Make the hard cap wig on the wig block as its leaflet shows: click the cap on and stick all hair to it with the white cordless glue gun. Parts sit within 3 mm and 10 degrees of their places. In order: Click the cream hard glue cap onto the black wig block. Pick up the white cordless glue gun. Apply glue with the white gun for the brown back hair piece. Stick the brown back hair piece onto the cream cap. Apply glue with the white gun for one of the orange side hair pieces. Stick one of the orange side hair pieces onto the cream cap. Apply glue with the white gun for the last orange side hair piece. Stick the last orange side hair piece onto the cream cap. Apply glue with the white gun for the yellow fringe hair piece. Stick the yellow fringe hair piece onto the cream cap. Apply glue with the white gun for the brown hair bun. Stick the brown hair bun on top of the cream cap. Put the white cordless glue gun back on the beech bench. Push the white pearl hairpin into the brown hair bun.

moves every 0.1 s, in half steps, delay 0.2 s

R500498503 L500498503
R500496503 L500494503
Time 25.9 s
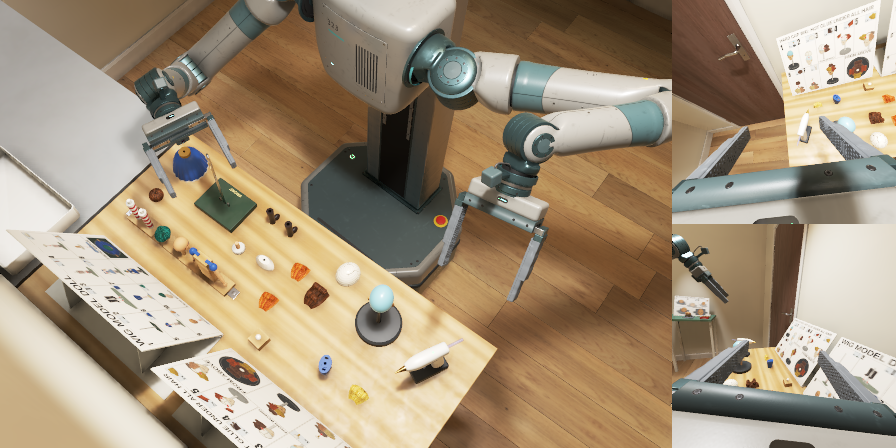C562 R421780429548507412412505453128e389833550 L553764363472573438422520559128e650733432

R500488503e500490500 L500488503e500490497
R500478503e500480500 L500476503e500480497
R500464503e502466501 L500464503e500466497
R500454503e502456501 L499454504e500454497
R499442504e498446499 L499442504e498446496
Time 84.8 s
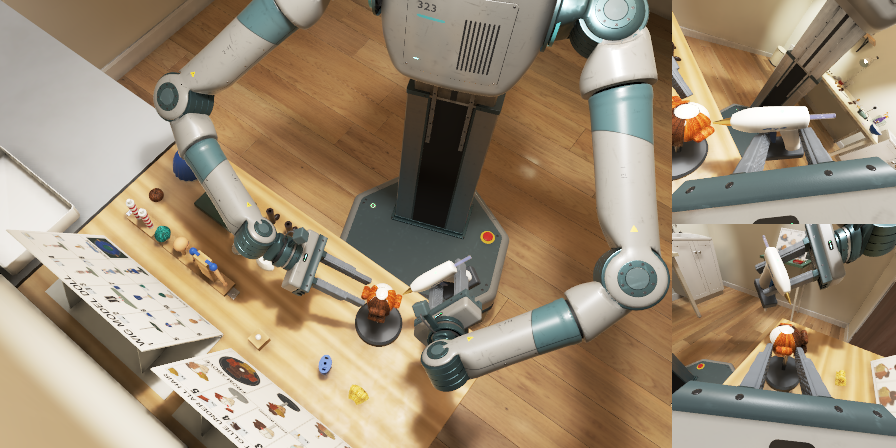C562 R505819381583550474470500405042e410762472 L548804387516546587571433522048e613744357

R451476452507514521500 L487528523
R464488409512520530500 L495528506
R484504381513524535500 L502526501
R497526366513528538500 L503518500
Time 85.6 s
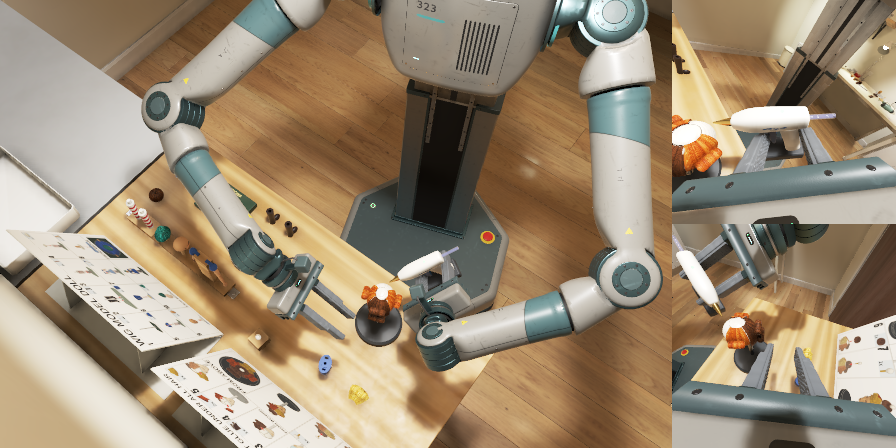C562 R494819358562571467453499412039e411752453 L542814397508551586579445525049e614751360

R505590438507526531500
R507574458504518524500
R512556474
R509534489501506508500
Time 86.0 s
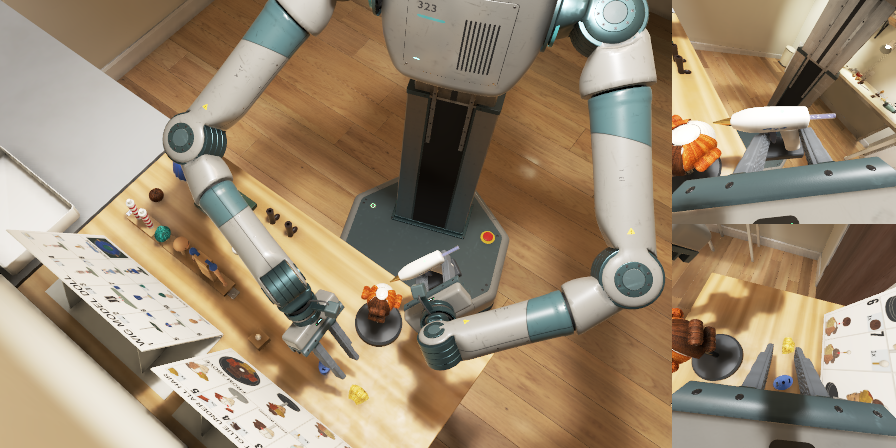C562 R494832344543582463442494419039e423756438 L542814397507551586579445526049e614751360

R505516496
hold
hold
L502498501
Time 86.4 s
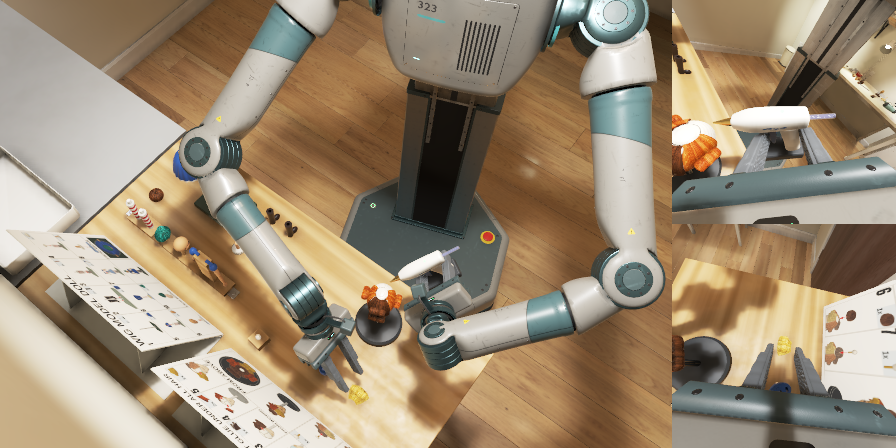C562 R496841339533586462437491423039e429759434 L542814397507551586580445526049e614751360

hold
hold
hold
L499498502
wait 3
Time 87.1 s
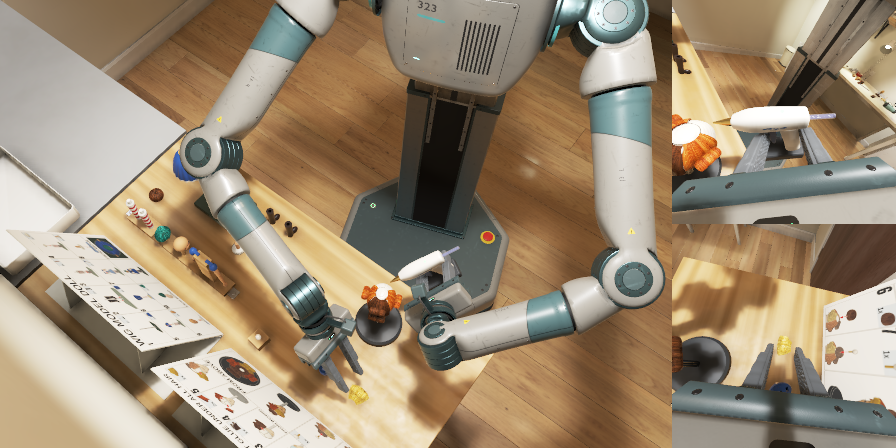C562 R496841339533586462437490423039e429760434 L542814397507551586579445526049e614751360

R506512495 L502502501501502498500
R514528488 L502506501503502500493
R519540485 L500506503
R518540483
R515532487 L496500505500500500500
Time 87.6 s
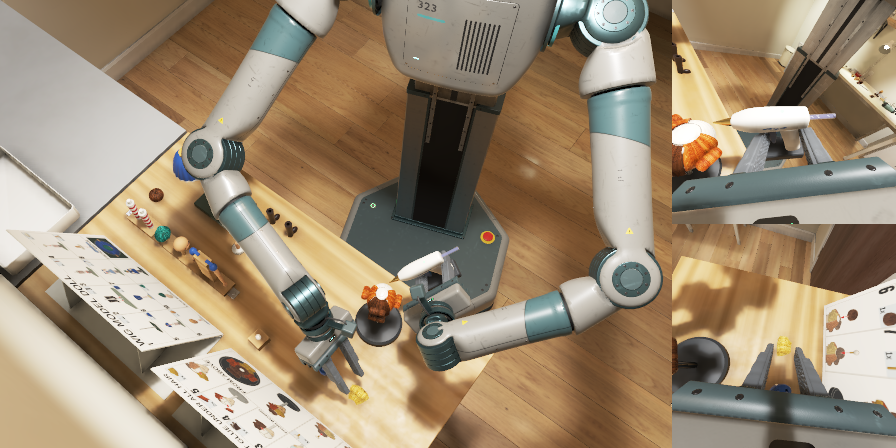C562 R497843338533586462437490423039e431761433 L542815397508551586579445525047e613751360

R512522491 L492500507
L491498508
R503504500498500499473 L488498509
L488498509
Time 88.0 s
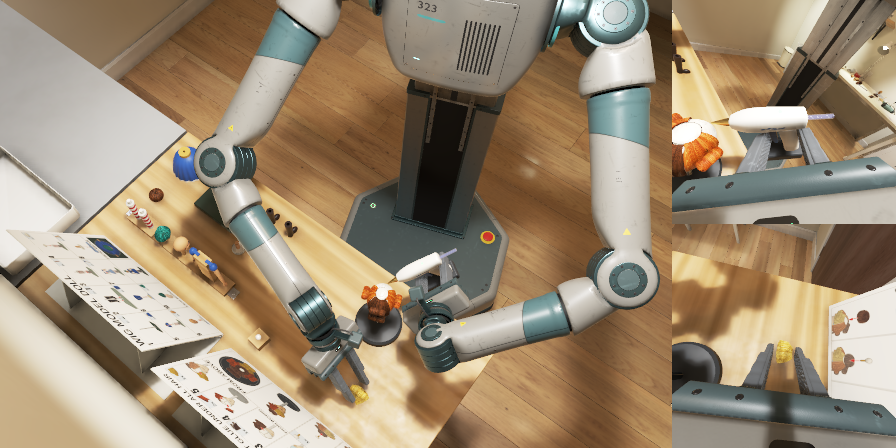C562 R499849335533586462437490423039e436763431 L541816397508550586579445525044e612752361

L488498506
L489498504
L488496503
R500498503500500500496 L489496501
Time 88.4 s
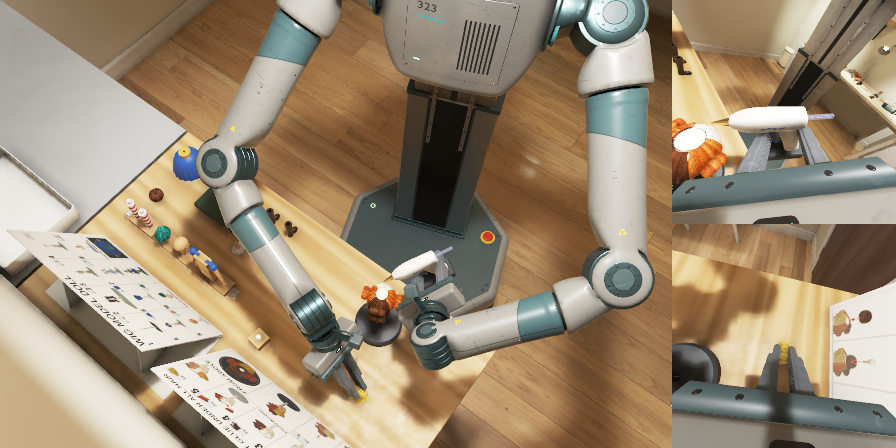C562 R500850335534586462437490423015e437764431 L539816398508550586579444525044e611752361

L493494499
L497494498
L499492494
L502492494
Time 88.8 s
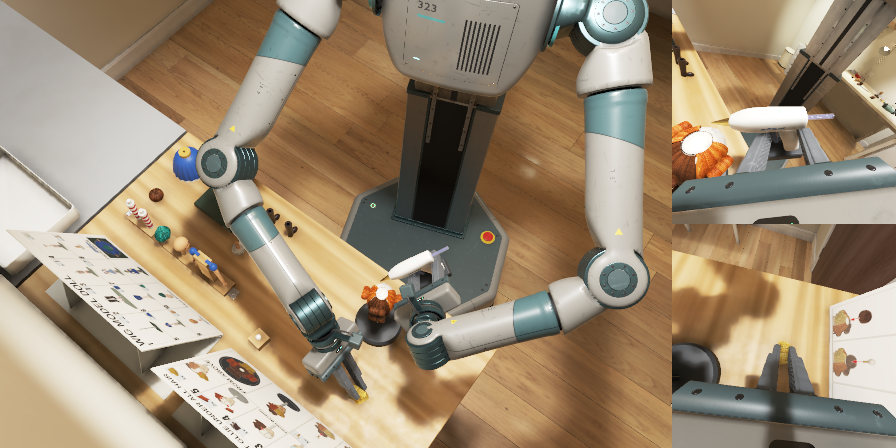C562 R500850335534586462437490423015e436764431 L537816398508550586579444525044e609752361

L504492495
L507494498
L510496500
L512496501
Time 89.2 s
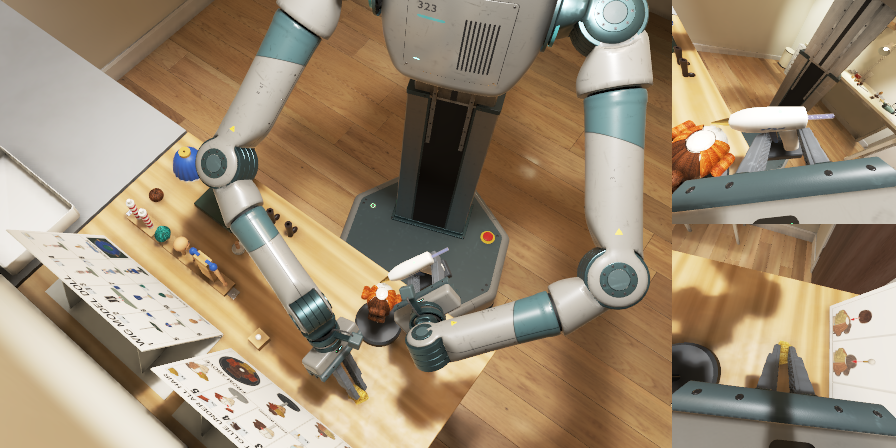C562 R500850335534586462437491423015e436764431 L537815397508550586579444525044e609752361

L512498501
L511498499
L510498497
L511498496
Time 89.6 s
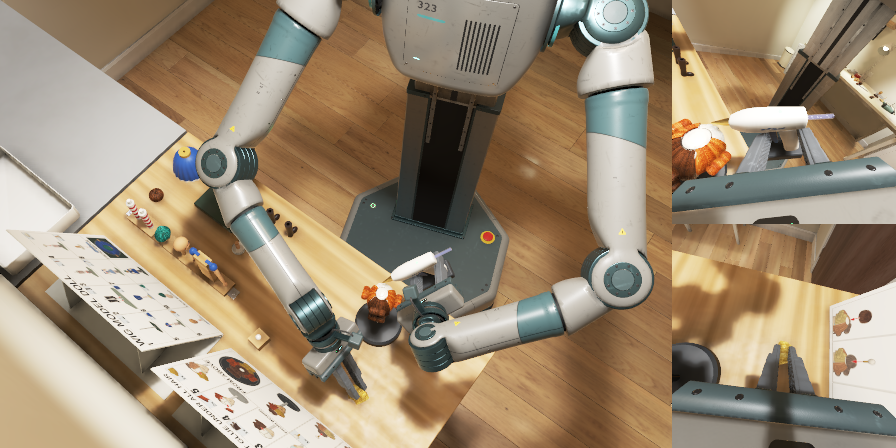C562 R500850335534586462437490423015e436764431 L539814397508550586579445525044e610752361

L508498496500500500504
L507498498
hold
hold
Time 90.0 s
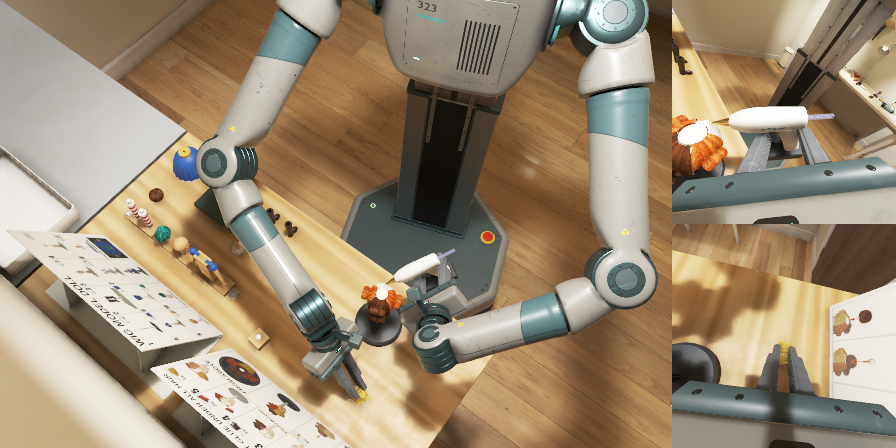C562 R500850335534586462437491423015e436764431 L540814396508550586579444525045e612751360

hold
hold
R505464504492490497500 L500474503e499484492
R508428509485480491500 L506454499
R514392518472466484500 L533454490
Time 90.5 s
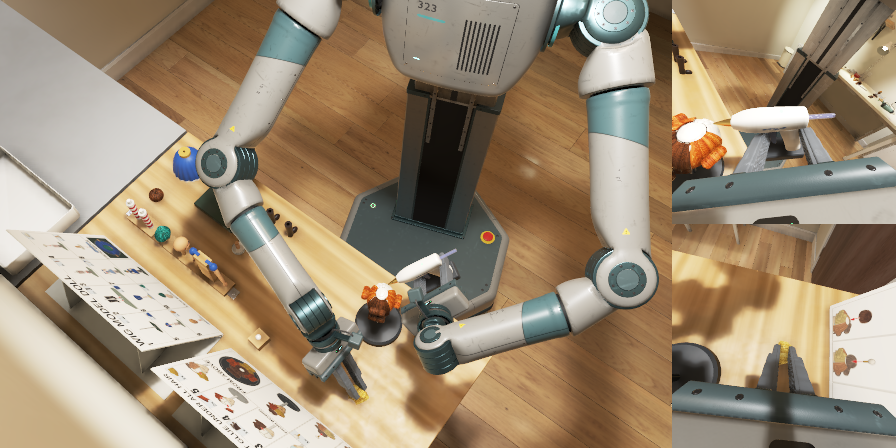C562 R500850335534586462437491423015e436764431 L541814396508550586579444525048e612751360

R520374530463454476500 L563468481
R525362540455450473500 L586482471
R528358542449450471500 L590486469
R530356546442456470500 L567492479
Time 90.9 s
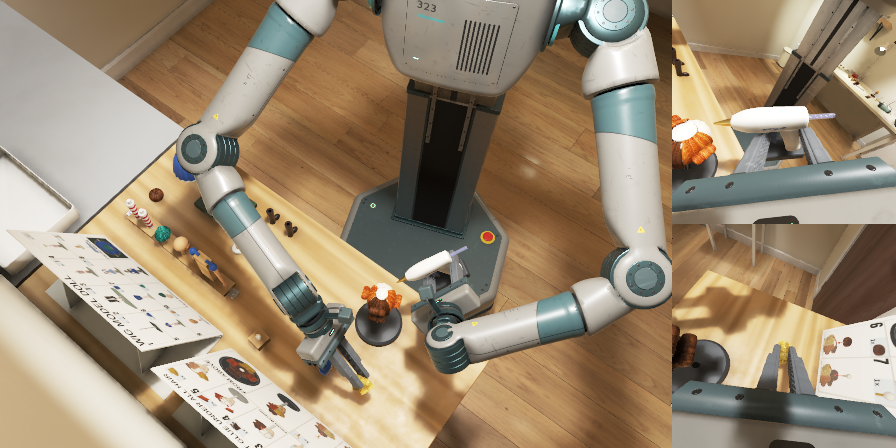C562 R502833338550576457453482414015e427760436 L547808393508550586579445525048e617747359

R529358550438462469500 L536494490
R528364562433472468500
R528374575429482470500
R530398589427496476500 L502498501
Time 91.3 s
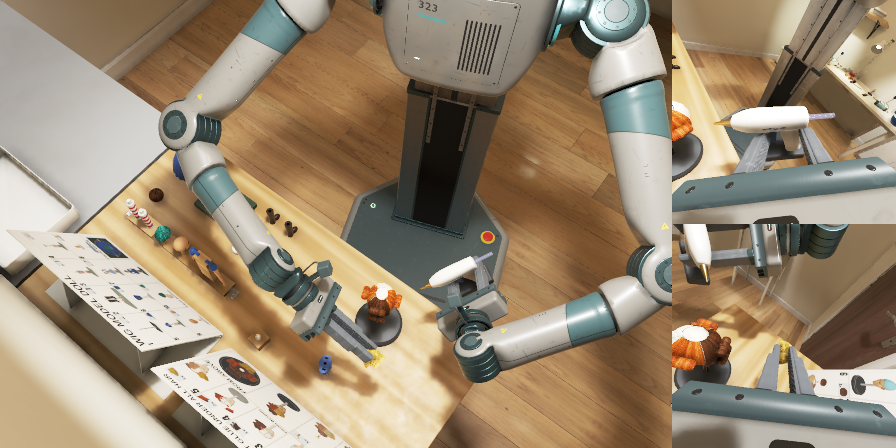C562 R507809346572551452470460413015e417758449 L557807390508550586580445525048e627745359

R532420599428510482500e528586656
R530452602436526494500e523564647
R527476599448536505500
R526488591459538511500e481490564
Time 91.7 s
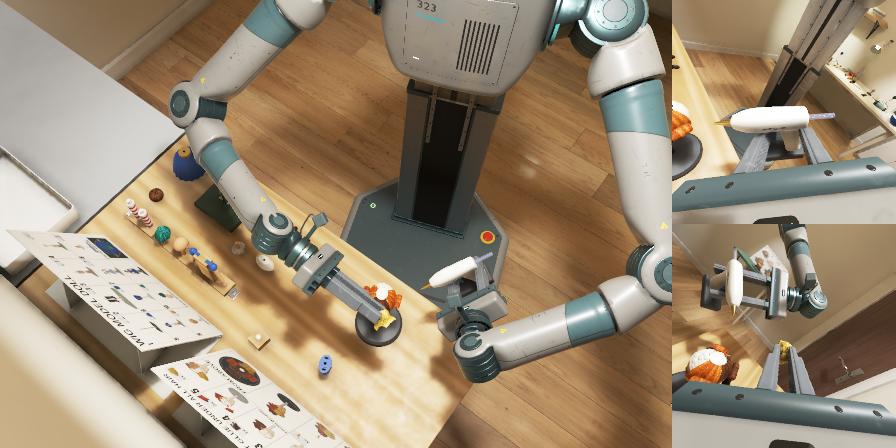C562 R512793361578519440465433434015e416769471 L557807390508550586579444525048e627745359

R520498576472534516500e467464513
R515508562484528518500e473468489
R510518553492526519500e485482486
R509524550496524522500e500500497
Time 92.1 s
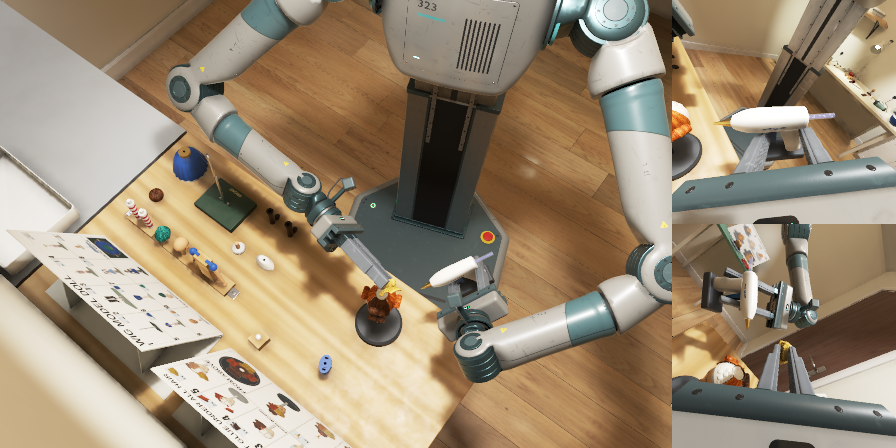C562 R516791375562507422459418460015e414769484 L557807390508550586579444525048e627745359

R510538559498528532500e514514495
R513562571501534544500e532536497
R512584570508536552500
R507596553511532554500e555554482
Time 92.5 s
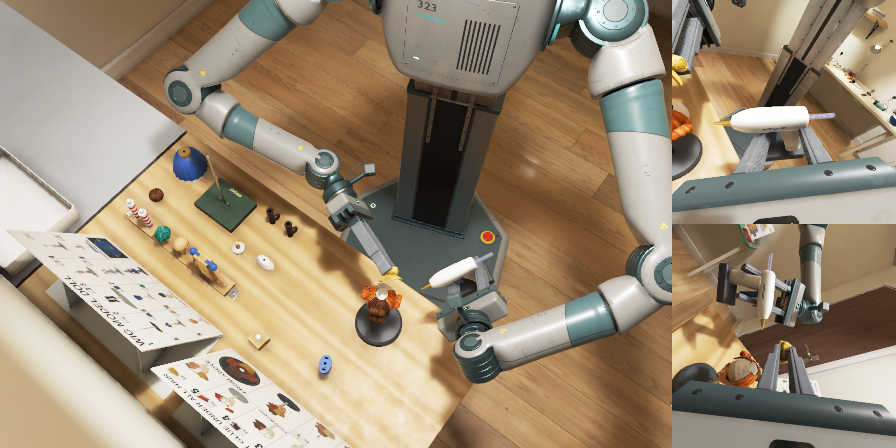C562 R517795382550511414464413468015e413767483 L557807390508550586579444525048e627745359

R499584524513524545500e542536456
R491562495510514530500e522512439
R491536483e507496445
Re500492464
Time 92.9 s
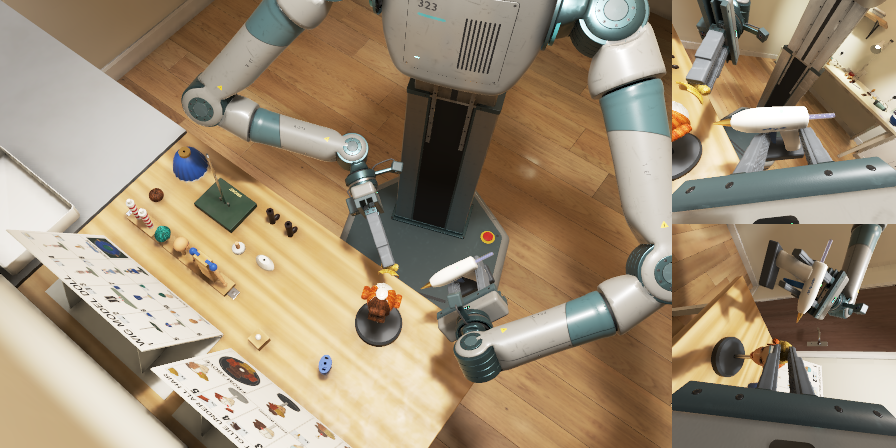C562 R518811391526527407487406468015e421775481 L557807390508550586579444525048e627745359

R498506496
R499500502502502501500
hold
hold
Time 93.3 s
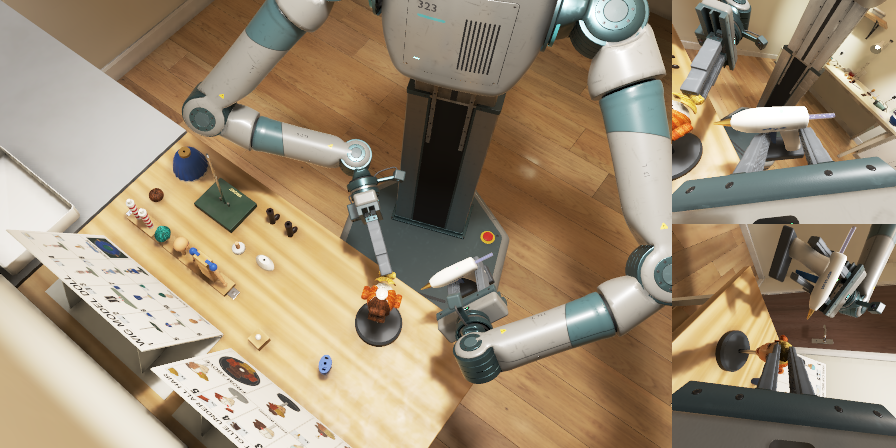C562 R516814389524530408490406467015e421775475 L557807389508550586579444525048e627745359

hold
R499504492504498498500e492488484
R497510485505496496500e488480470
R496512482505496496500e487478465
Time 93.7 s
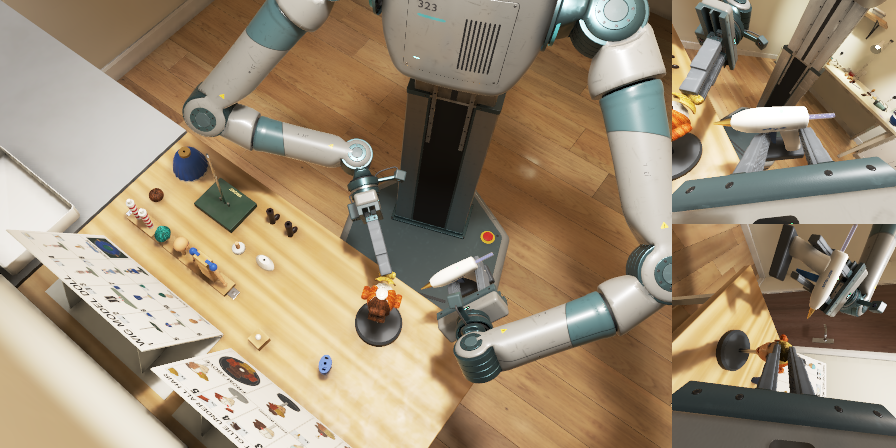C562 R516814389523531408490406466015e422775474 L557807390508550586579444525048e627745359

R497510488e490482467
R498504493503498500500
hold
R498504496502500501500
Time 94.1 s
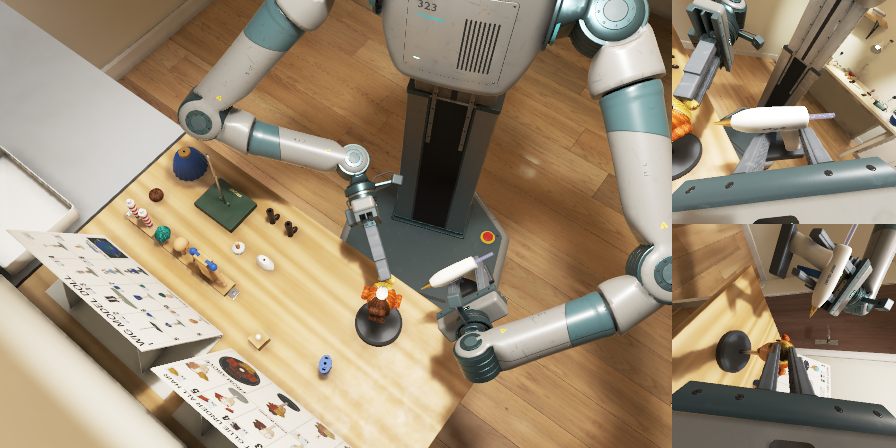C562 R516816387525532409489407464015e420772470 L557807390508550586579444525048e627745359

hold
hold
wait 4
R498504496500502500515
hold
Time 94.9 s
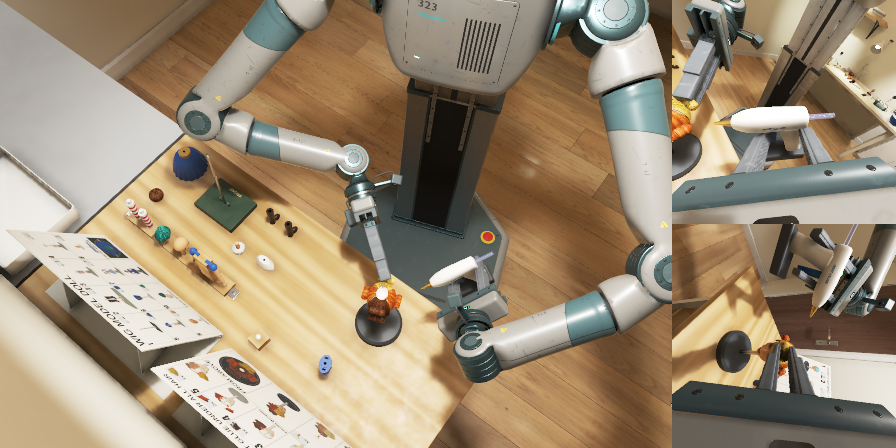C562 R516816387526533409489407464015e420772469 L557807390508550586579444525048e627745359

R502500497500500500500
hold
R502496504
R502494507
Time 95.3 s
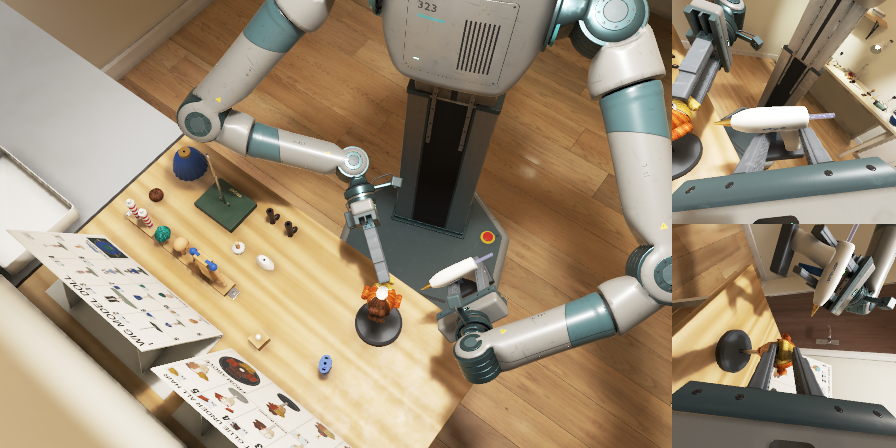C562 R515817385525533409489408463030e420772468 L557807389508550586579444525048e627745359

hold
hold
hold
R502500504
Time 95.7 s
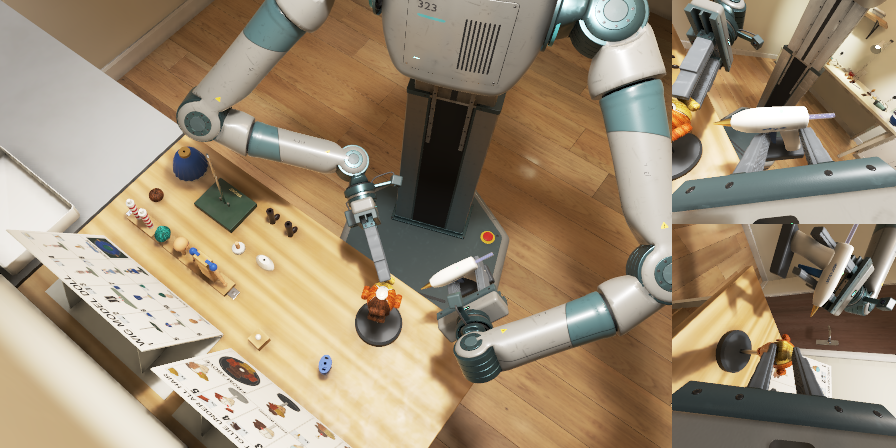C562 R516816386525533409489408463030e420772469 L557807390508550586579444525048e627745359

R502502507
R502504507
R502502507
R502500504
hold
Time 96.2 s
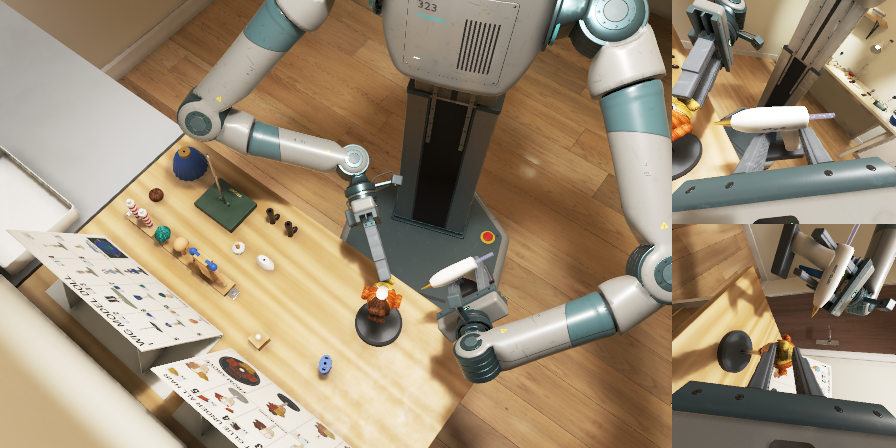C562 R516817387525533409489408463030e420772469 L557807390508550586579444525048e627745359

R502498501500500500482
hold
hold
R500500503
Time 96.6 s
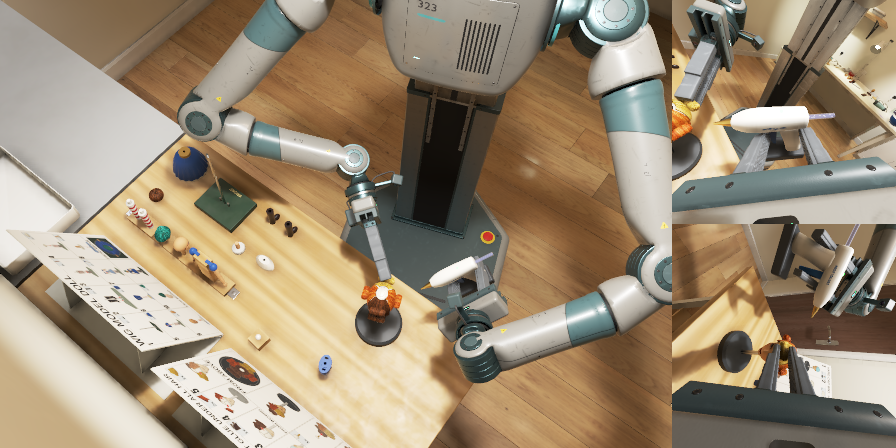C562 R516817387525533409489407464016e420772469 L557807390508550586579444525048e627745359

R500500503500500500495
R500498503504500498500e497492488
R502498501507500498500e493484477
R500496500511500496500e492478468
R500496497511500496500e490476464
R500494497511500496500e491474463
